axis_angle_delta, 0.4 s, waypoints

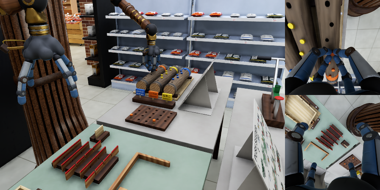R 474 -421 339, 0 0 -100, 0 100 0, 195, tips 0 -110 179, 109 0 179, 0 109 179, -109 0 179. L 388 523 124, 0 0 -100, -68 -73 0, 14, tips 0 16 179, 16 0 178, 0 -18 179, -17 0 178. Base. Camera 1101 -882 621, -45 79 -41, 87 48 -2

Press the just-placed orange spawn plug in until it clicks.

right position: 0.0 0.0 0.0; rotation: 1.00 -0.07 -0.03 0.1
left position: 0.0 0.0 1.2; gripper: 1.0; thumb: 0.0 -0.6 0.0; index: -0.5 0.0 0.0; middle: 0.0 -0.1 0.0; ring: -0.1 0.0 0.1
base: 0.0 0.0 0.0
